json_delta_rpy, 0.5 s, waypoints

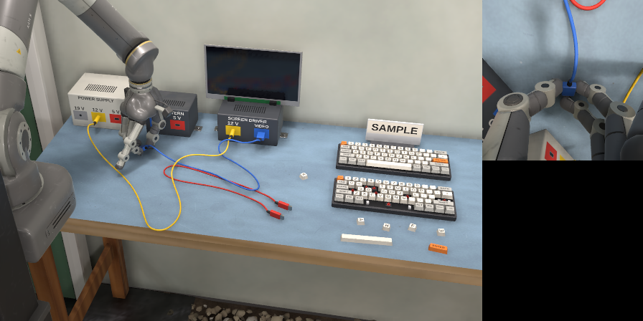R 604 -54 844, 1 1 -100, -89 46 0, 15, tips 0 -11 176, 30 121 160, 0 28 178, -30 7 175. Camera -733 -653 1822, 79 20 -58, 24 -97 0

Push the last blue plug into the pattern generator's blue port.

{"arm": {"position": {"x": -3.4, "y": 0.0, "z": -7.3}, "rotation": {"roll": -0.4, "pitch": 0.8, "yaw": 0.0}, "grip": 0.00, "thumb": {"thumb_x": 0.0, "thumb_y": 28.5, "thumb_z": -20.6}, "index": {"index_x": 0.0, "index_y": -0.1, "index_z": 0.1}, "middle": {"middle_x": 0.0, "middle_y": -15.4, "middle_z": -4.9}, "ring": {"ring_x": 0.0, "ring_y": 7.0, "ring_z": 4.9}}}
